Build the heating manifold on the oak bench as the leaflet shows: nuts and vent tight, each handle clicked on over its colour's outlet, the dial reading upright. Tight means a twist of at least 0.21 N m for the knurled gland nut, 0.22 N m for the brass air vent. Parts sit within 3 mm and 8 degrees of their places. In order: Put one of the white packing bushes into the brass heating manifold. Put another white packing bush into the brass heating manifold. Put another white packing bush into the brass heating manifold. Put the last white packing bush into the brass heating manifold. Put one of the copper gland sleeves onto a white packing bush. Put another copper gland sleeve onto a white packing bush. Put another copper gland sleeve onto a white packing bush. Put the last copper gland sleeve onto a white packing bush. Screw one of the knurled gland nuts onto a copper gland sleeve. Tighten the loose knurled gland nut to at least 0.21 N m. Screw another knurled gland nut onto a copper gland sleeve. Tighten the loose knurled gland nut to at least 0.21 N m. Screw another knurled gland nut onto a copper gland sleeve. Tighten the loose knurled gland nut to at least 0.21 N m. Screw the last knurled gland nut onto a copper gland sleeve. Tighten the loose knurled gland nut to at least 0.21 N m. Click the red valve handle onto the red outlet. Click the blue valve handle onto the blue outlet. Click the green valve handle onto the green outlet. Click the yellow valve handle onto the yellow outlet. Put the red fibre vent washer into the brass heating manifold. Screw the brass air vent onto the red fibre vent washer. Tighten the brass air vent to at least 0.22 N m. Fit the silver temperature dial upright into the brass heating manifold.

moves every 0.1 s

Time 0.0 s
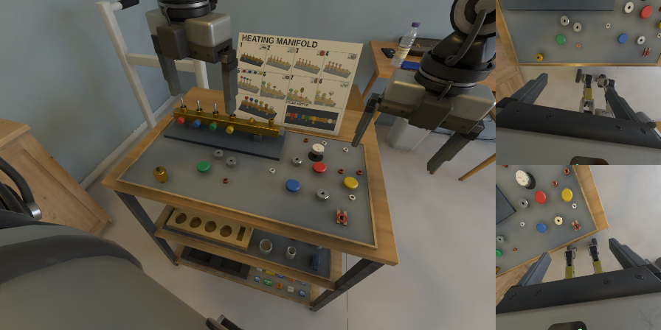C547 R562567316500600500587500451110e602526257 L479552334500600500587500451110e412492308 E529548

hold
R500503500 L500503500
R500510500e500510500 L500510500e500509500
R500518500e500518500 L500518500e500518500
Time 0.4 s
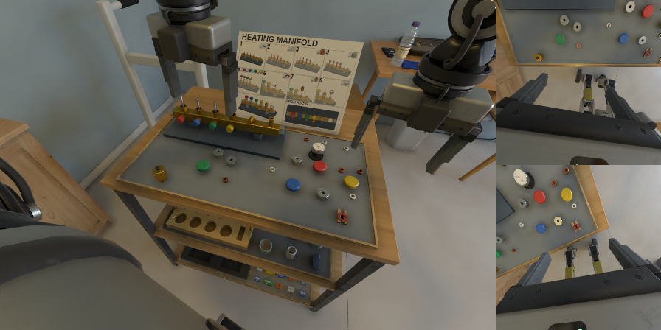C547 R562568316500600500587500451110e602526257 L479553334500600500587500451110e412491309 E529547

R500521500e500521500 L500521500e500521500
R500517500e500518500 L500517500e500519500
R500511500e500513500 L500511500e500514499
hold
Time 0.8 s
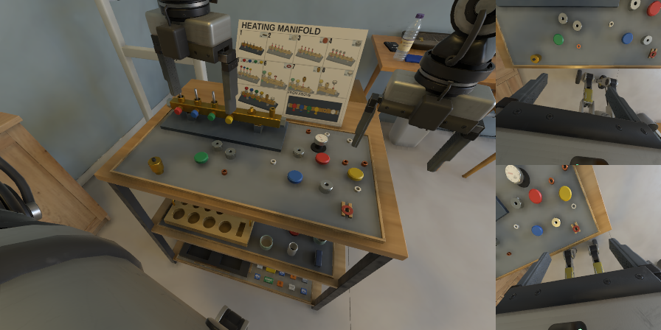C547 R562567316500600500587500451110e602526257 L479552334500600500587500451110e412492308 E529548

hold
hold
hold
hold
